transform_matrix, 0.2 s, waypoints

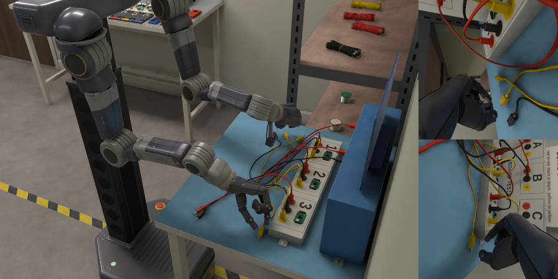R 581 -230 46, 51 -44 -74, 65 76 0, 8, tips 15 30 124, 15 64 126, 6 43 74, -10 40 66, -21 40 59. L 497 231 39, -33 58 -74, -87 -49 0, 9, tips 15 -30 124, 16 -64 125, 6 -43 74, -10 -40 66, -22 -39 60. Base. Camera 850 -964 896, -39 70 -59, 89 45 -5
right matrix: -0.562 0.655 0.505 0.581 0.486 0.756 -0.439 -0.230 -0.669 -0.001 -0.743 0.046; gripper: 0.008; thumb: 0.015 0.030 0.124; index: 0.015 0.064 0.126; middle: 0.006 0.043 0.074; ring: -0.010 0.040 0.066; little: -0.021 0.040 0.059
left matrix: 0.363 -0.871 -0.330 0.497 -0.649 -0.491 0.581 0.231 -0.669 0.003 -0.744 0.039; gripper: 0.009; thumb: 0.015 -0.030 0.124; index: 0.016 -0.064 0.125; middle: 0.006 -0.043 0.074; ring: -0.010 -0.040 0.066; little: -0.022 -0.039 0.060
base: 0.000 0.000 0.000

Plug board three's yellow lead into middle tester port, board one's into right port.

right matrix: -0.562 0.655 0.505 0.581 0.487 0.755 -0.438 -0.231 -0.668 0.000 -0.744 0.045; index: 0.016 0.064 0.125
left matrix: 0.362 -0.872 -0.329 0.498 -0.650 -0.489 0.582 0.230 -0.669 0.003 -0.744 0.039; middle: 0.006 -0.044 0.073
